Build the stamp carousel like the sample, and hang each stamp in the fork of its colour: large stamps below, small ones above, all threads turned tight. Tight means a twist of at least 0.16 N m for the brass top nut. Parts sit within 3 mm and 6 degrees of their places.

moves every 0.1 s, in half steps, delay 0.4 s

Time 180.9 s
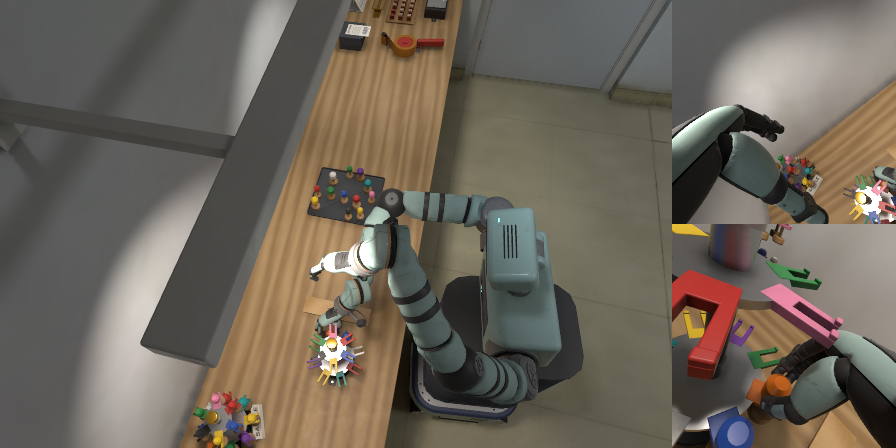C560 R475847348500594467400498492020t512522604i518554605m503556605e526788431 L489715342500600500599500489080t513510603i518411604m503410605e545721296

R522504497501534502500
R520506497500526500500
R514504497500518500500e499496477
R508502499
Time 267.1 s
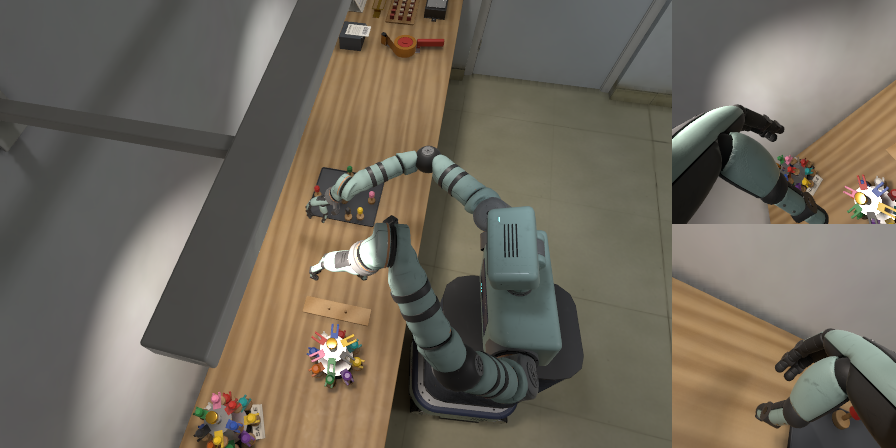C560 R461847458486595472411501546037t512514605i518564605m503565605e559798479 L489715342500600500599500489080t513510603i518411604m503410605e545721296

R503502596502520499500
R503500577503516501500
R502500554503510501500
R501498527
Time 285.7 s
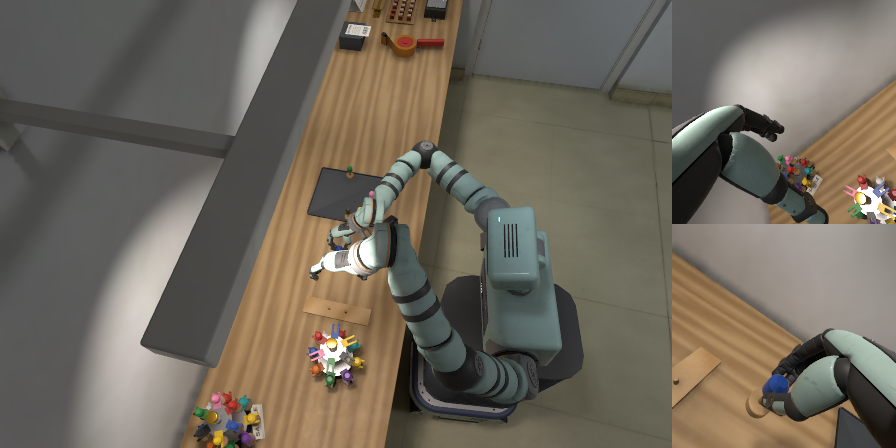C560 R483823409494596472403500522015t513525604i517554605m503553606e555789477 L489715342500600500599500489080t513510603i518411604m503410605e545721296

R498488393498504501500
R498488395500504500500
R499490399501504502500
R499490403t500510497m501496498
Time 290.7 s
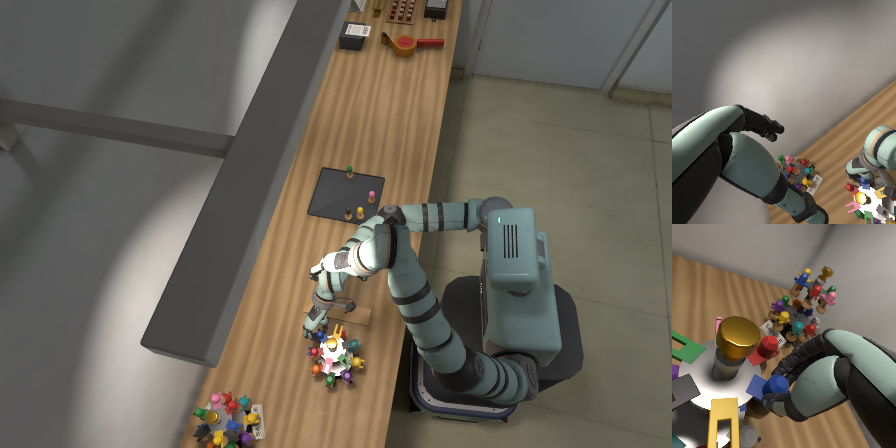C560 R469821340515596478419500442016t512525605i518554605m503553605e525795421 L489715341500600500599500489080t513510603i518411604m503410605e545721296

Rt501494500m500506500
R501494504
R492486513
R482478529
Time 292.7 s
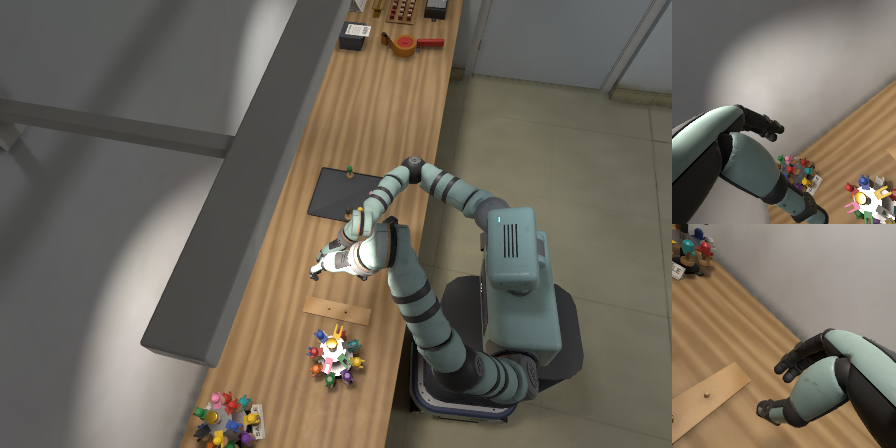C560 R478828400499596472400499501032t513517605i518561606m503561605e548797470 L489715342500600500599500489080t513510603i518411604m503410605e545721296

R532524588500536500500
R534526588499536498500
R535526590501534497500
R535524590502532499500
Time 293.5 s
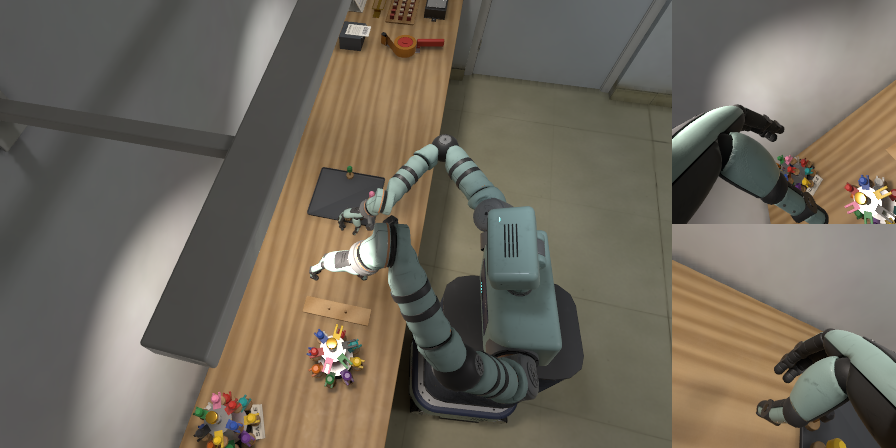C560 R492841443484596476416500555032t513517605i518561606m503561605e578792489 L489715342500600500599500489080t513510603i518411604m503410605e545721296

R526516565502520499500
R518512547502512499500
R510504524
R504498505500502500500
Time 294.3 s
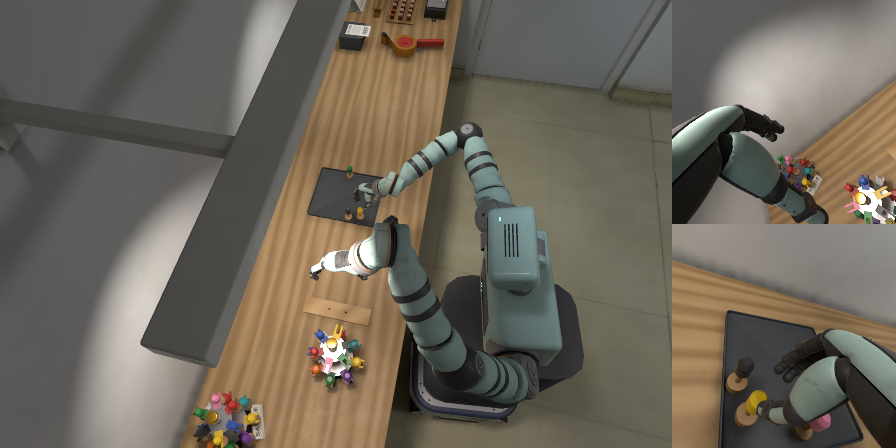C560 R502850471477596481436500577032t513517605i518561606m503561605e592785492 L489715342500600500599500489080t513510603i518411604m503410605e545721296

hold
R501496496
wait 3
R500518494
R498540488502500499500
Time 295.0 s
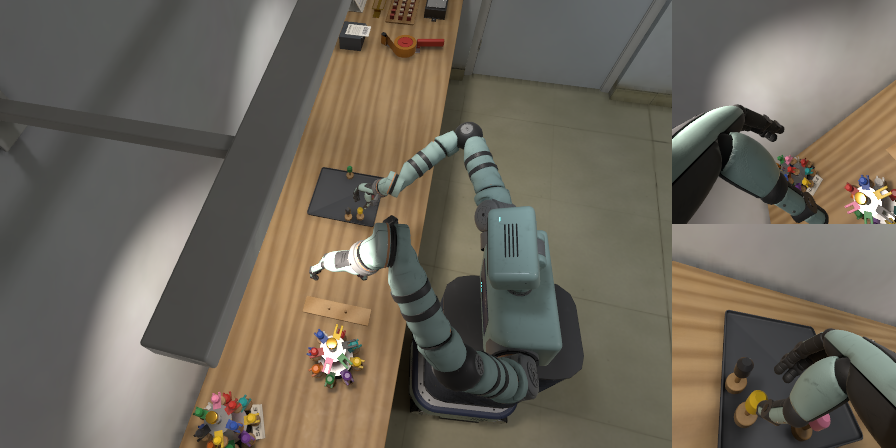C560 R502850471477596481437500577032t513517605i518561606m503561605e591785492 L489715342500600500599500489080t513510603i518411604m503410605e545721296

R499542492
R501536497
R503520497
hold
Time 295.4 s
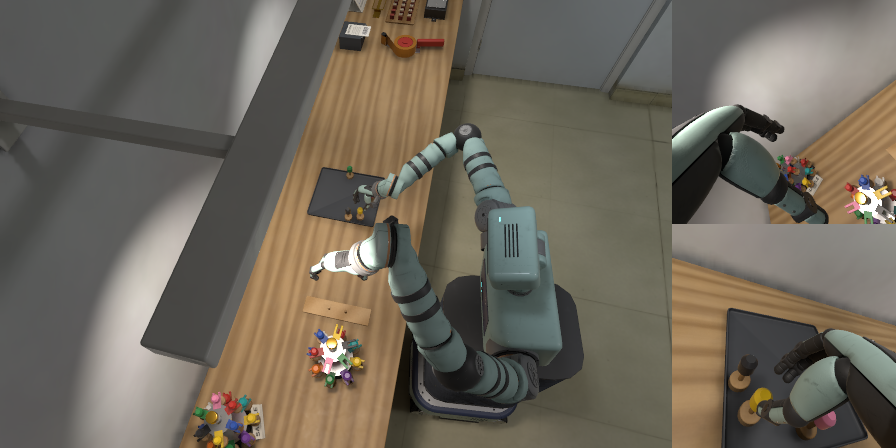C560 R502853470477596481437500577032t513517605i518561606m503561605e591787492 L489715342500600500599500489080t513510603i518411604m503410605e545721296

hold
hold
Rt500505500i500496500m500497500
R499496498500498500500t500507500i500494500m500494500
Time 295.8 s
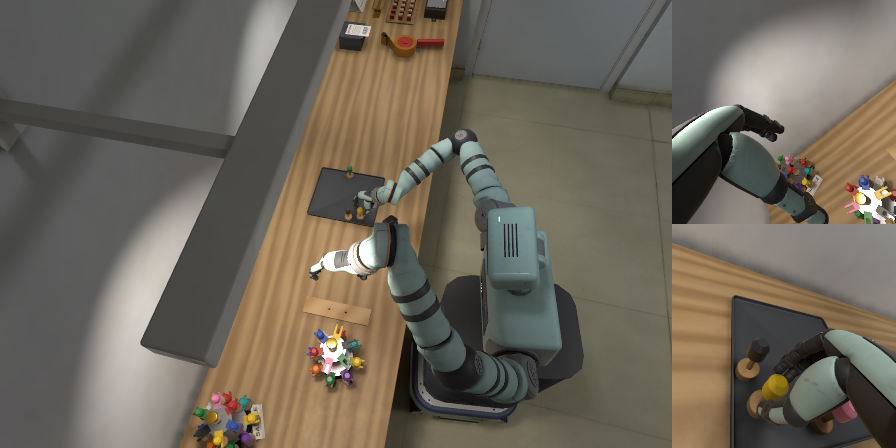C560 R501860470478596482437500577032t513517605i518561606m503561605e589792492 L489715342500600500599500489080t513510603i518411604m503410605e545721296

Ri500494500
R502496499t500506500i500494500m500494500
Rt500505500i500494500m500494500
Rt500501500m500494500
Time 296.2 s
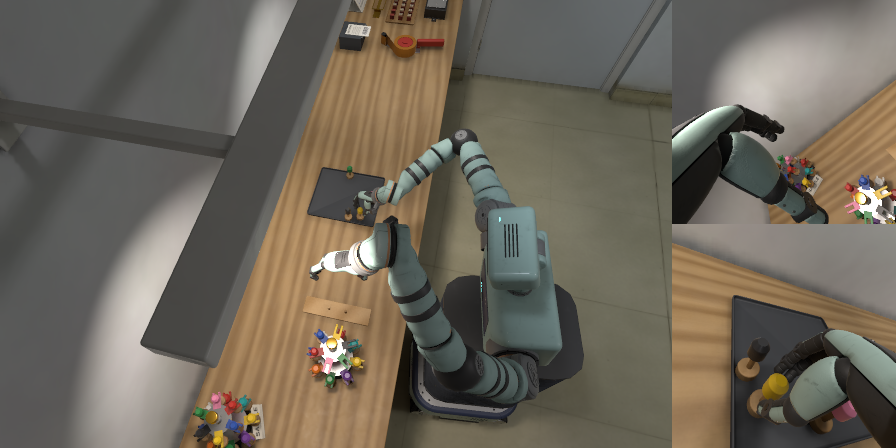C560 R501860470478596482436500577025t513520605i518558606m503559606e589793492 L489715342500600500599500489080t513510603i518411604m503410605e545721296

Rt500503499i500497499m500499499
Rt500508497i500496498m500499498
Rt501513496i500494497m500498498
R501492497t501513497i500493498m500497499
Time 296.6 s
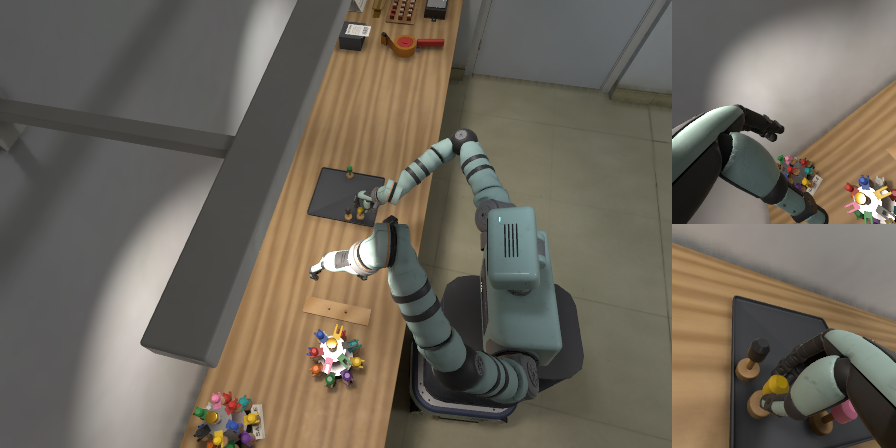C560 R501860470478596482436500577017t513523605i518553606m503553606e589792492 L489715342500600500599500489080t513510603i518411604m503410605e545721296

R501470491i499492498e496482499
R500448481t501511497m501496499
R494440451500496500500
R490442421500492500500
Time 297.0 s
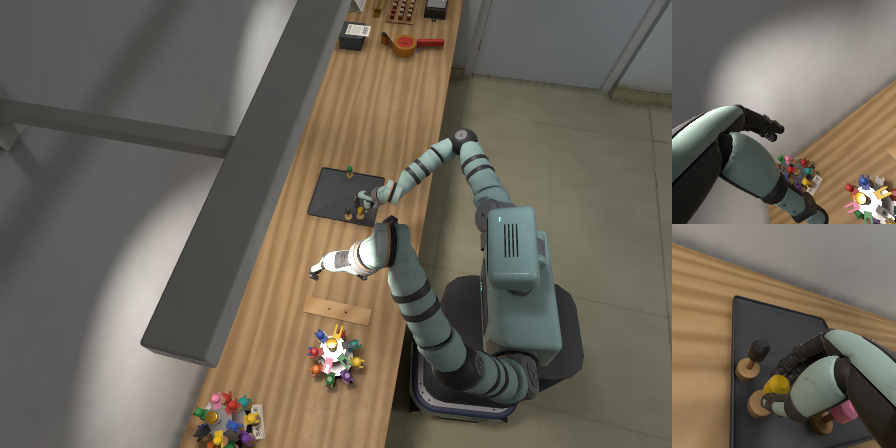C560 R501860470478596482436500577015t513525604i518553605m503553605e589792492 L489715342500600500599500489080t513510603i518411604m503410605e545721296

R487450405500492500500
R485458400500490500500
R484462398500490500500
R486464397500490500500
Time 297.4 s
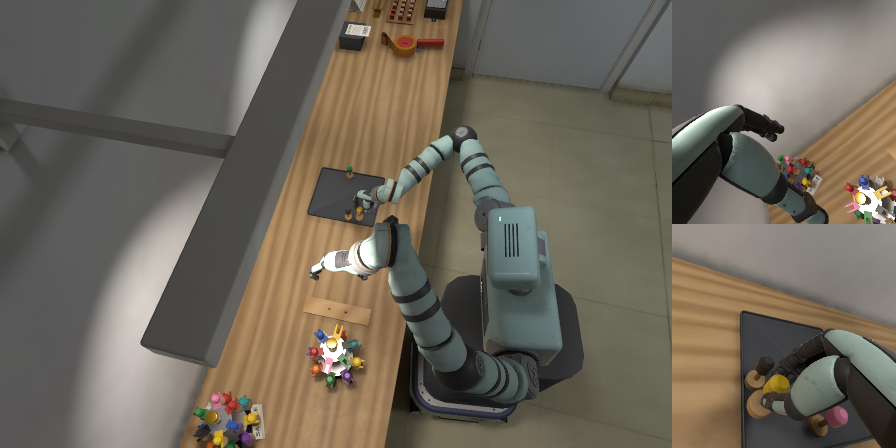C560 R500850463478596481435500576015t513525605i518553606m504553605e588789491 L489715342500600500599500489080t513510603i518411604m503410605e545721296

R488466396500488500500
R486466397500488500500
R486468395498488501500
R486470395498488501500
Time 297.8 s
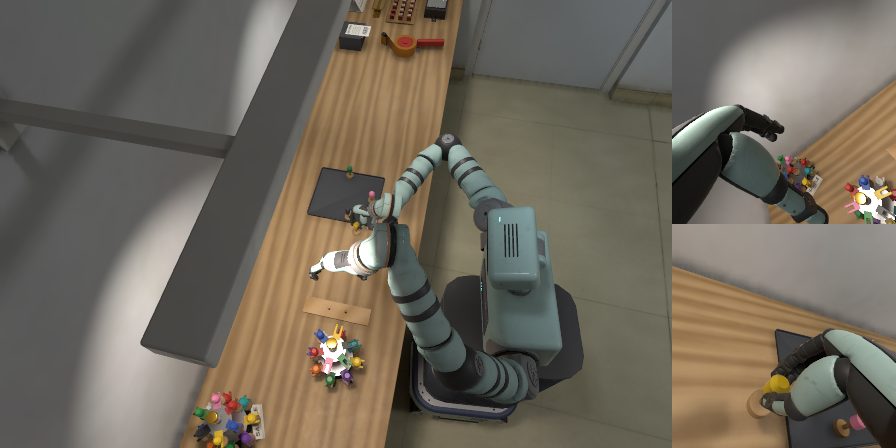C560 R497841441480596480429500571015t513525604i518553606m504553605e576793488 L489715342500600500599500489080t513510603i518411604m503410605e545721296

R486470395500488500500
R486470397500488500500
R488470396500488500500
R488470396500488500500
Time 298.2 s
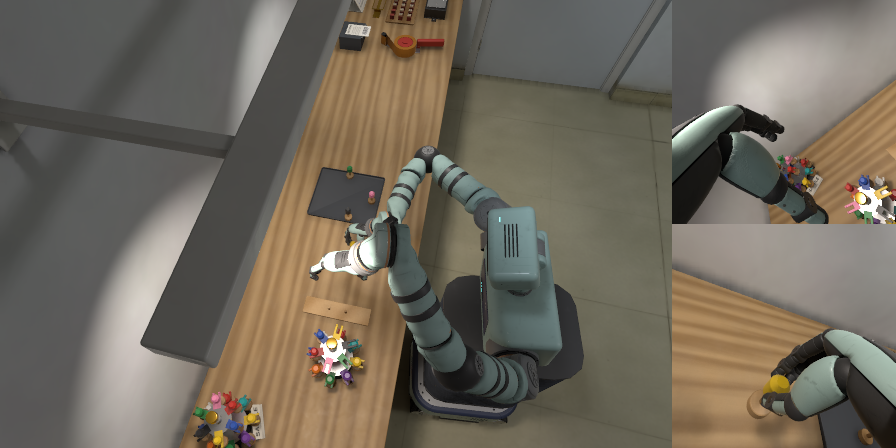C560 R494835418481596478423500564015t513525604i518553606m504553605e559798479 L489715342500600500599500489080t513510603i518411604m503410605e545721296

R486472395498488501500
R486472397498488501500
R488472396498490501500
R488472396498490501500
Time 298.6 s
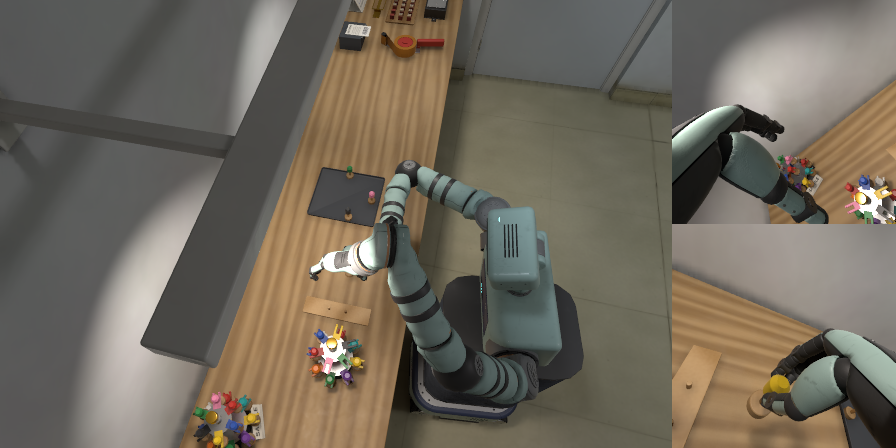C560 R490828392484596477417500556015t513525604i518553606m504553605e539795460 L489715342500600500599500489080t513510603i518411604m503410605e545721296

R487472401499490503500
R487476407501492502500
R491480423500494500500
R494484445498496501500
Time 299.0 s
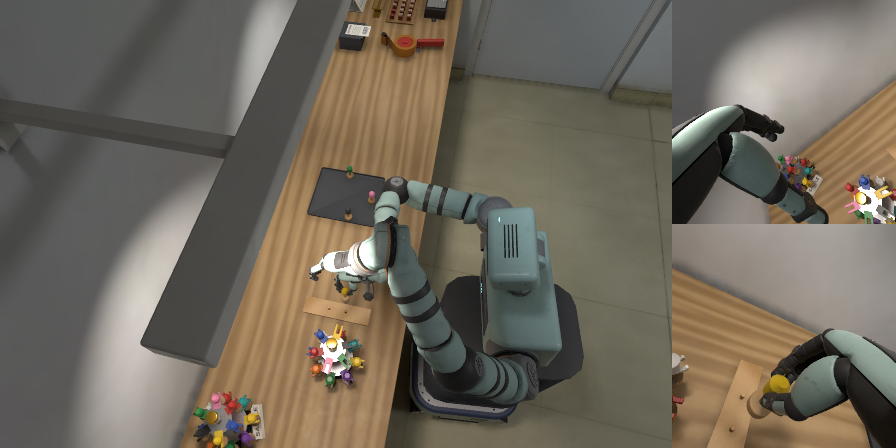C560 R487823372486596475413500550015t513525604i518553606m504553605e531792446 L489715342500600500599500489080t513510603i518411604m503410605e545721296

R497490473
R500494494
R503496501
hold
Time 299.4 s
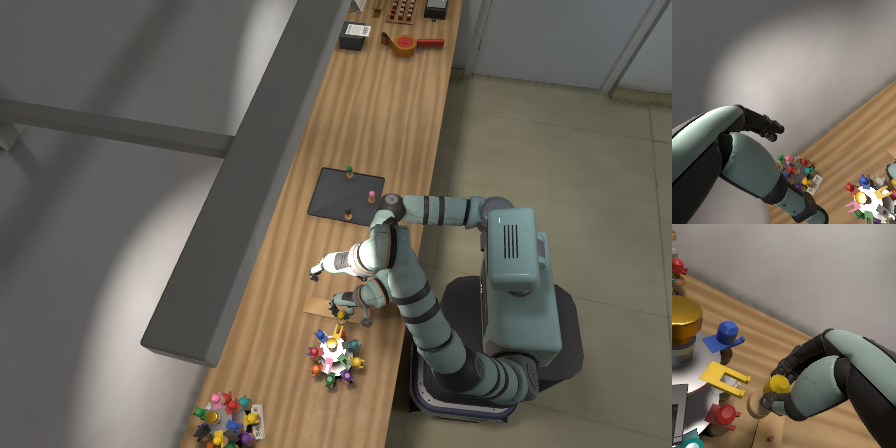C560 R484819353487596475411500545015t513525604i518553606m504553605e525788427 L489715341500600500599500489080t513510603i518411604m503410605e545721296

hold
hold
R503496503
hold
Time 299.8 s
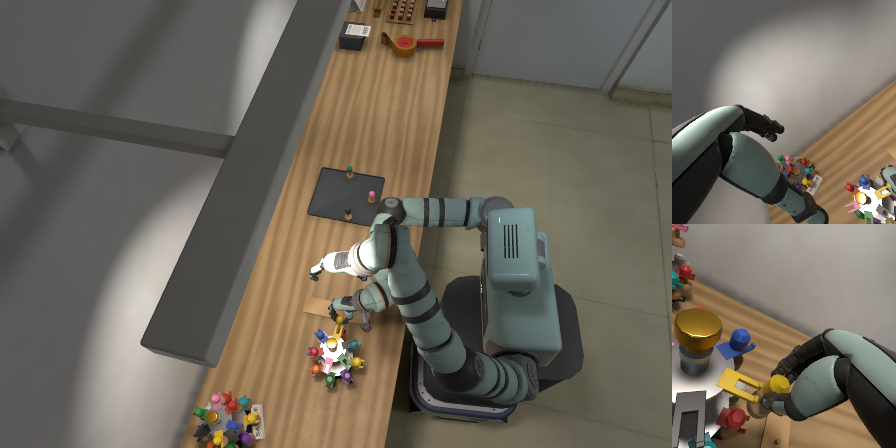C560 R484819351487596475411500545015t513525604i518553606m504553605e525788424 L489715342500600500599500489080t513510603i518411604m503410605e545721296

hold
hold
R501498496502498499500
R500500487504498499500e498508482
R500500481504500499500e498508475
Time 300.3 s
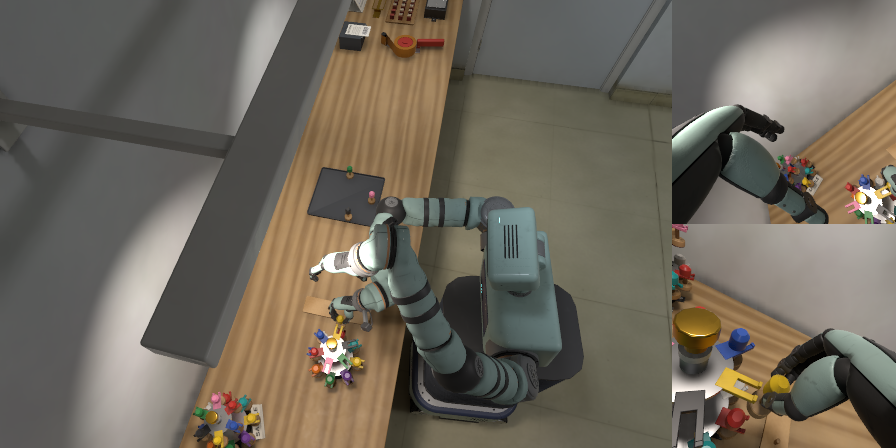C560 R484818351487596474411500545015t513525604i518553606m504553605e525788424 L489715341500600500599500489080t513510603i518411604m503410605e545721296

R497498480502500499500
R495496480501496502500
R494496483501492502500
R492498488500486500500
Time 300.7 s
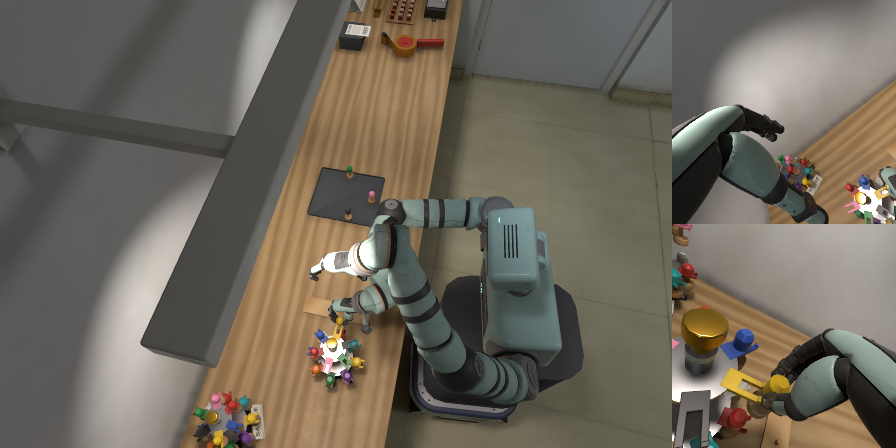C560 R483819349488596476410500544015t513525604i518553606m504553605e525788422 L489715342500600500599500489080t513510603i518411604m503410605e545721296

R489498493498480501500
R489496498498474501500t502511497m500496498
R488496502500470500500
R486496503500466500500
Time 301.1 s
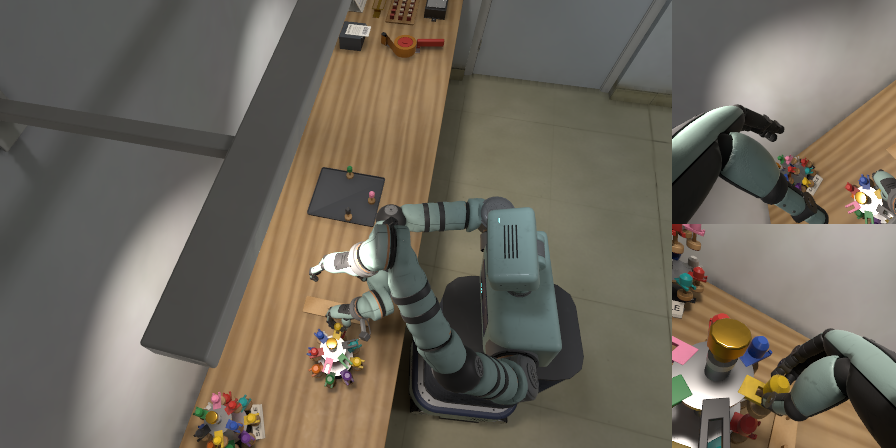C560 R481819345489597477408499539015t513525604i518553606m504553605e524790418 L489715341500600500599500489080t513510603i518411604m503410605e545721296

R485498501498464501500
R487496500499466503500
R487496500501466502500
R487496498500466500500
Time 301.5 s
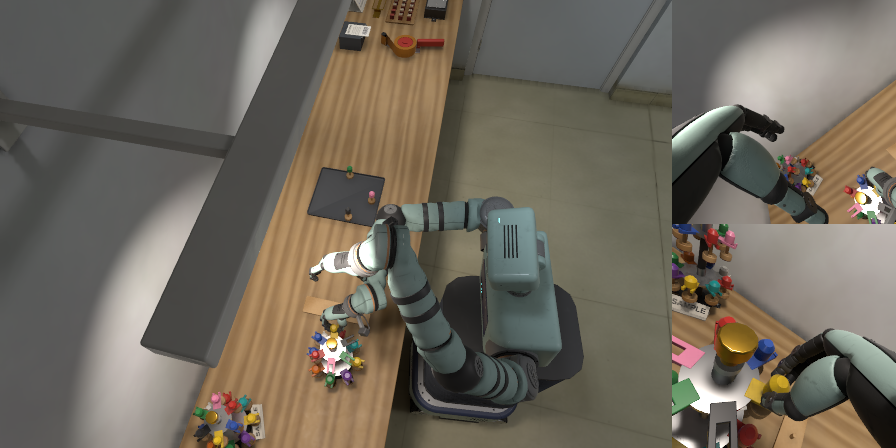C560 R479819344494597475402500520015t513525605i518553606m504553605e525793420 L489715341500600500599500489080t513510603i518411604m503410605e545721296

R486498496498466501500
R488498496498466501500
R487496494500464500500
R487498494500464500500
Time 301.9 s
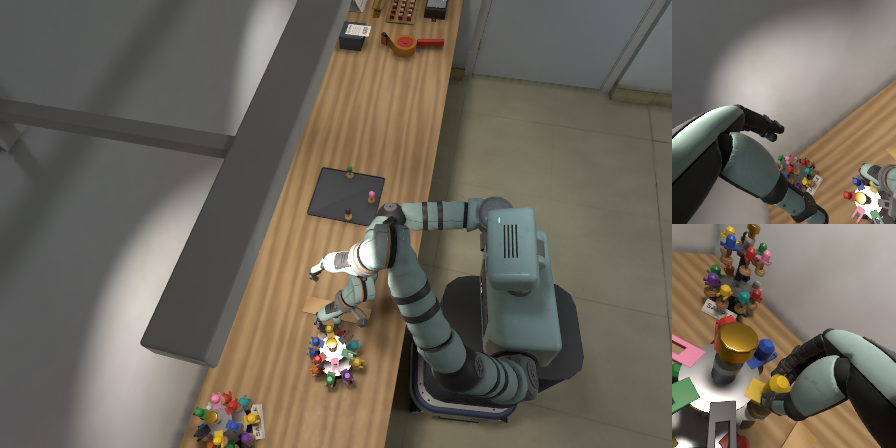C560 R475819344501597474400499494015t514525605i517553606m504553605e525796424 L489715342500600500599500489080t513510603i518411604m503410605e545721296

R489498493500466500500
R490500491501466502500
R490504491499468503500
R494506494498476501500
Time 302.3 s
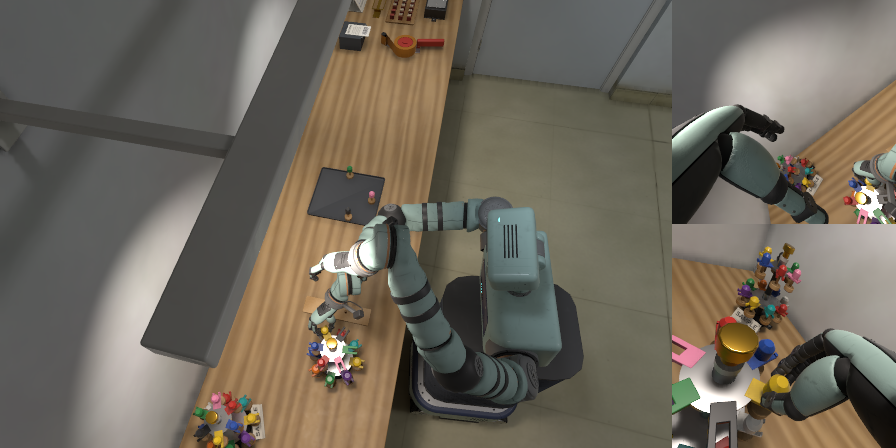C560 R472819343508596475405499467015t514525605i517553606m504553605e526798424 L489715342500600500599500489080t513510603i518411604m503410605e545721296

R497504497500484500500
R499500498500492500500
hold
hold
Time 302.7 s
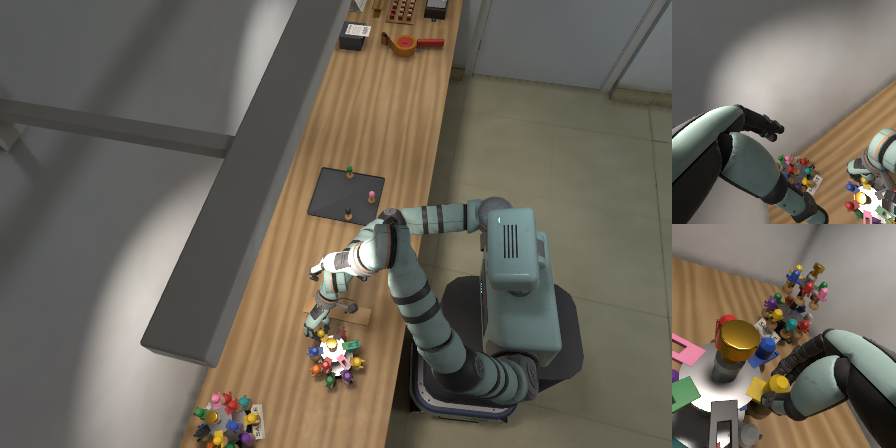C560 R469820341514596477416499446015t514525605i517553606m504553605e526799421 L489715341500600500599500489080t513510603i518411604m503410605e545721296

hold
Rt500506499i500496499m500498500
Rt500499500i500499500m500499500
Ri500501500m500501500
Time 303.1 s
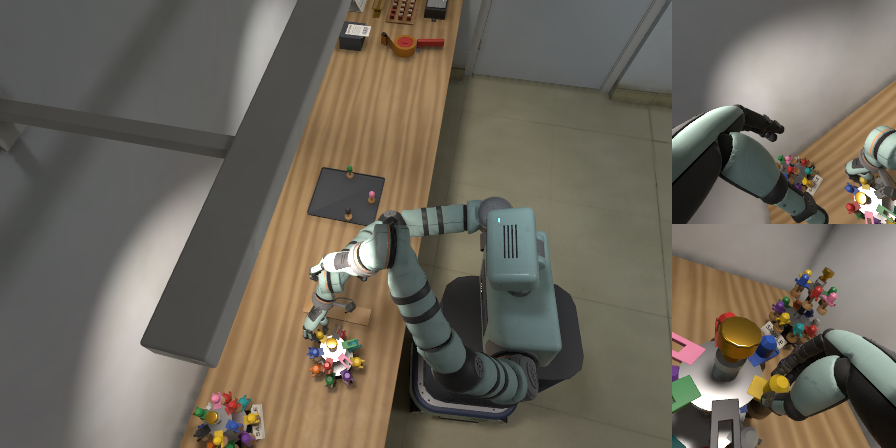C560 R469821340515596478419499441015t514525605i517553606m504553605e526800419 L489715341500600500599500489080t513510603i518411604m503410605e545721296

Rt500499500i500502500m500502500
Rt500499500i500503500m500503500
Rt500498500i500503500m500503500
Rt500494500i500507500m500507500
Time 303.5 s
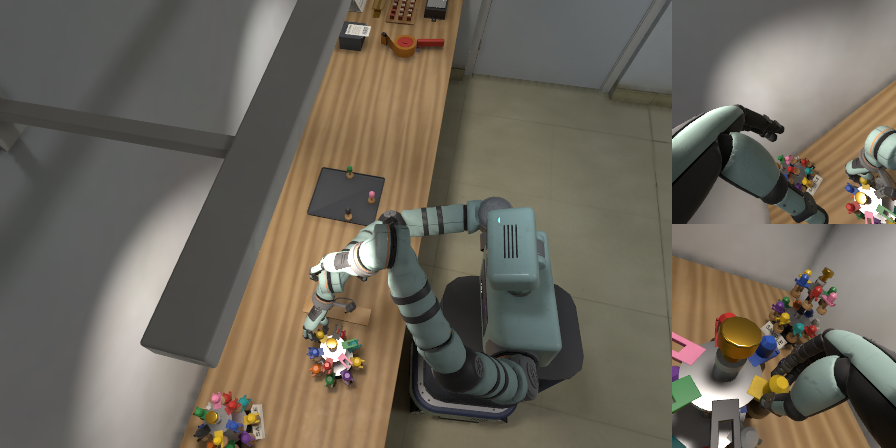C560 R469821340515596478419499441018t513523605i518553606m503553605e526800419 L489715341500600500599500489080t513510603i518411604m503410605e545721296

R501496504m500505500
R490486514m500504500
R481476530
R483480561500506500500t499499500
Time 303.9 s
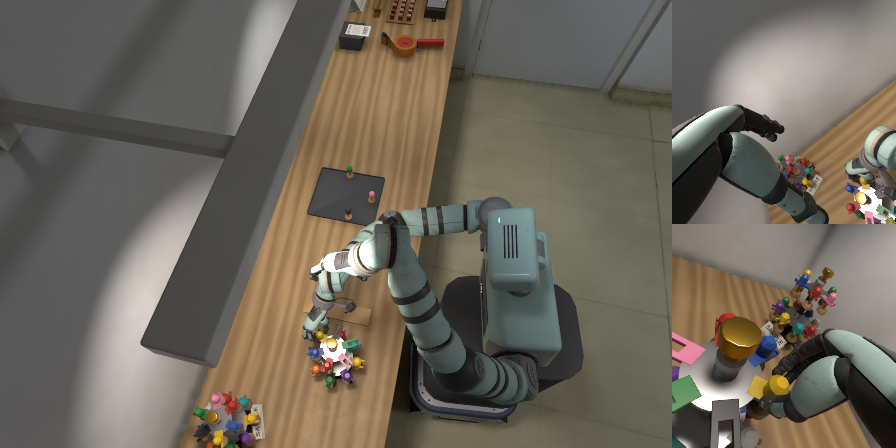C560 R469821340515596478419499441024t513521605i518558606m503558605e526800419 L489715341500600500599500489080t513510603i518411604m503410605e545721296

R492490589500514500500
R503502602500518500500
R513512607500520500500
R519518606500520500500
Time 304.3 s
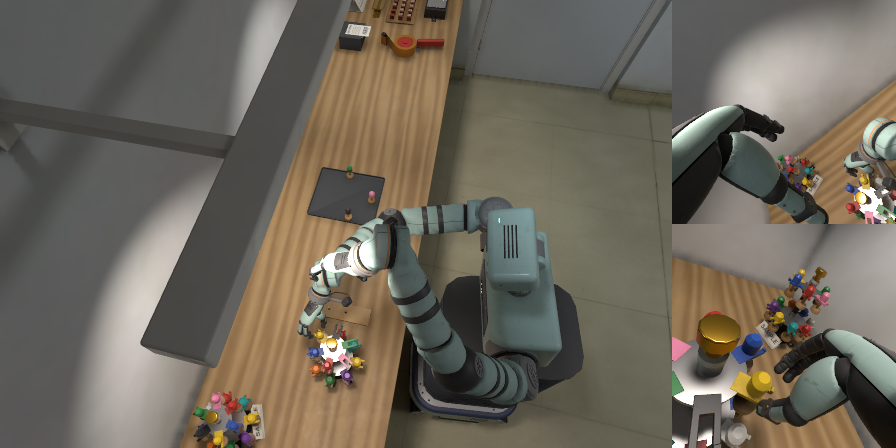C560 R466818345515596478419499442032t513517605i518562606m503562605e525798420 L489715341500600500599500489080t513510603i518411604m503410605e545721296

R522520602500522500500
R522522602499524498500
R524524602499524498500
R524524602501524497500
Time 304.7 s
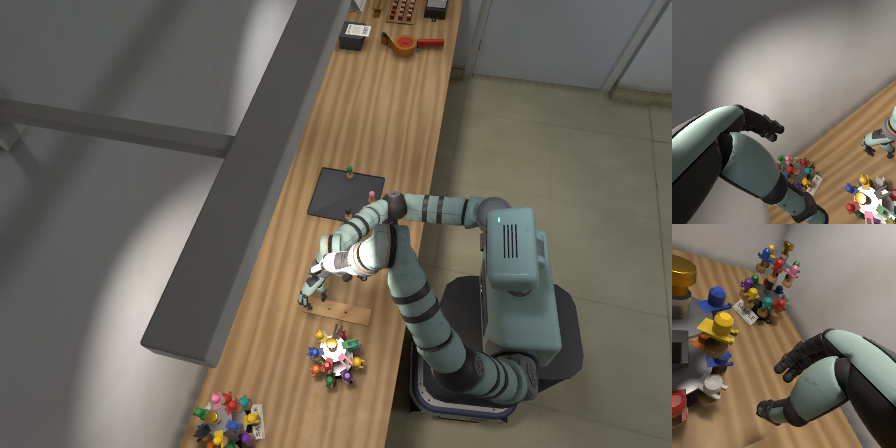C560 R466820367511596475411498454032t513517605i518562606m503562605e529801437 L489715342500600500599500489080t513510603i518411604m503410605e545721296

R526526601501526497500
R526526601500526500500
R525526599500526500500
R527526599499526498500e562512551
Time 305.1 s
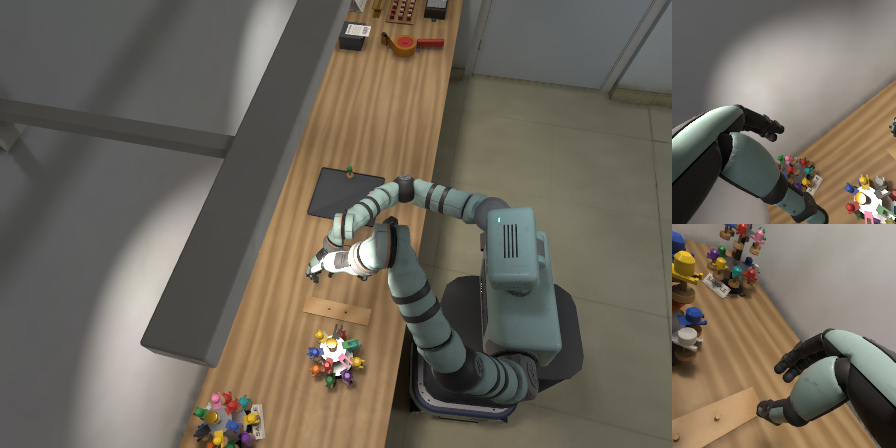C560 R471825390507596473404498471032t512517605i518562606m503562605e539806456 L489715342500600500599500489080t513510603i518411604m503410605e545721296

R527526599499526498500
R525526597500524500500
R525526599502524499500
R527528599501524497500
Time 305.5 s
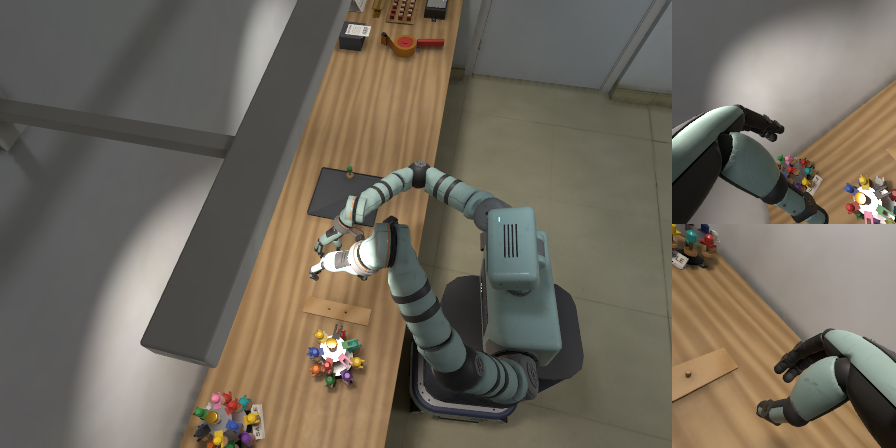C560 R476832413501596472400499490032t512517605i518562606m503562605e552808472 L489715342500600500599500489080t513510603i518411604m503410605e545721296

R529528598500524500500
R528528596500524500500
R526526597500522500500
R526526595500520500500
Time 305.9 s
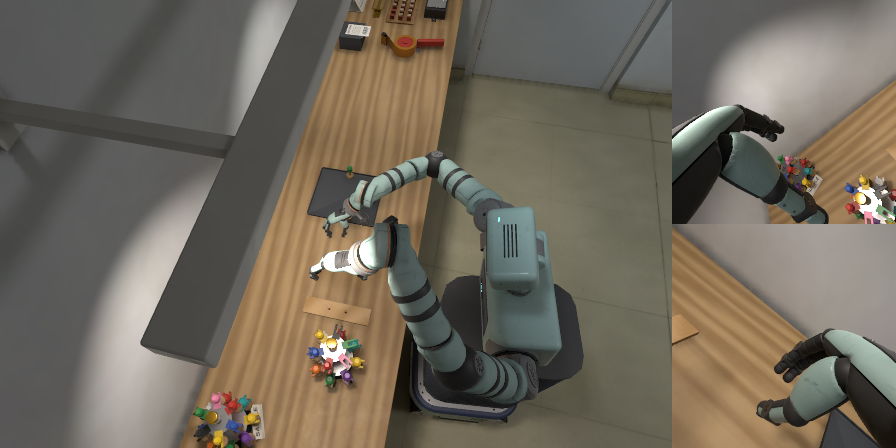C560 R482839438496596472401500512032t512517605i518562606m503562605e571808484 L489715342500600500599500489080t513510603i518411604m503410605e545721296

R526526588502518499500
R522520571502514499500
R515512552500510500500
R509504527
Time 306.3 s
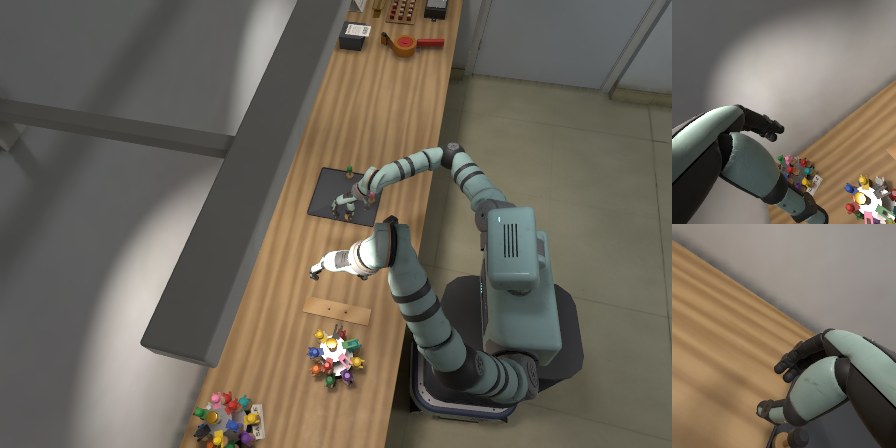C560 R486845457492596472404499526032t512517605i518562606m503562605e581806488 L489715342500600500599500489080t513510603i518411604m503410605e545721296

R504500505502502499500
hold
hold
hold
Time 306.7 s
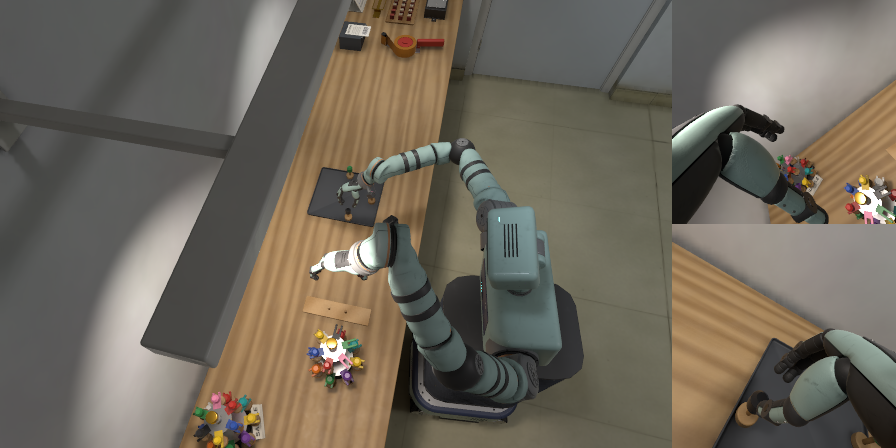C560 R490849472489596472406500535032t512517605i518562606m503562605e589804491 L489715342500600500599500489080t513510603i518411604m503410605e545721296

hold
hold
R501494496
hold
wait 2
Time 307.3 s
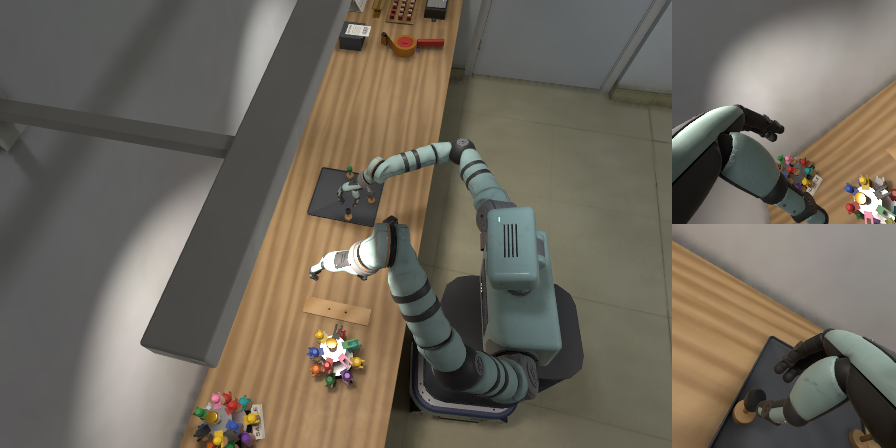C560 R490850472490596473407500536032t512517605i518562606m503562605e590803491 L489715342500600500599500489080t513510603i518411604m503410605e545721296

R501520489498500501500
R501542483
R501544489
R501536496
R503520497
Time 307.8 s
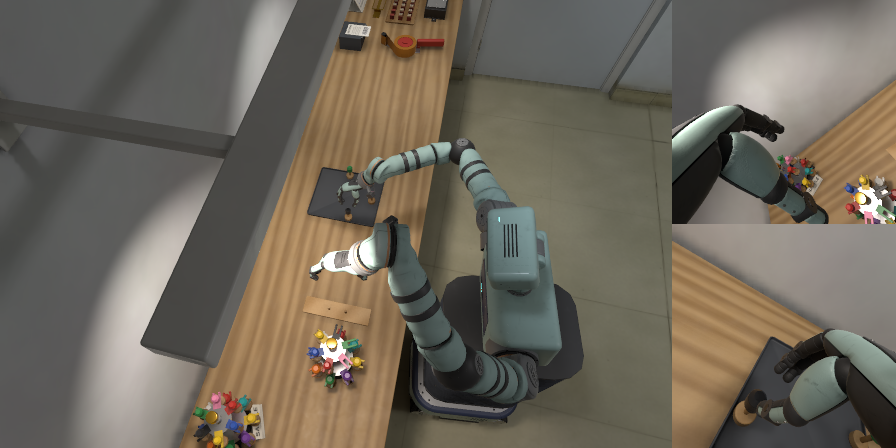C560 R490850471489596473407500536032t512517605i518562606m503562605e589805490 L489715342500600500599500489080t513510603i518411604m503410605e545721296

hold
hold
hold
Rt500504500i500495500m500497500
